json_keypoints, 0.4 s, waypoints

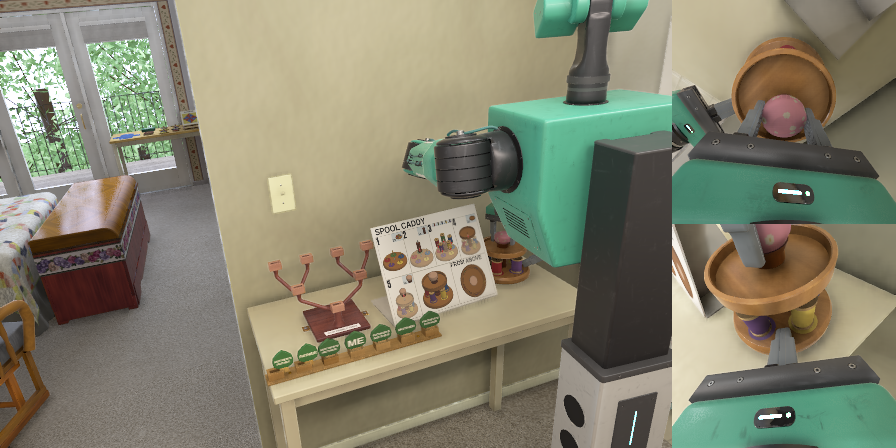R 527 -214 40, 42 73 -54, 87 -49 2, 0. L 564 -145 126, 1 -1 -100, 79 62 0, 56. Base. Camera -795 676 849, 91 -17 -38, -21 -97 -9
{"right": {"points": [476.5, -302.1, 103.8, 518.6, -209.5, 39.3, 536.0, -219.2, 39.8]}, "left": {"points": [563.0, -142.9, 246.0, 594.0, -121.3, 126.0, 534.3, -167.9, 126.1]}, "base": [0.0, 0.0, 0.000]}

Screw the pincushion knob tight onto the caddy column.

{"right": {"points": [474.2, -301.1, 94.0, 514.6, -209.8, 26.7, 532.1, -219.5, 27.0]}, "left": {"points": [561.9, -143.3, 246.1, 592.3, -129.1, 126.1, 532.8, -159.7, 126.1]}, "base": [-0.1, 0.1, 0.000]}
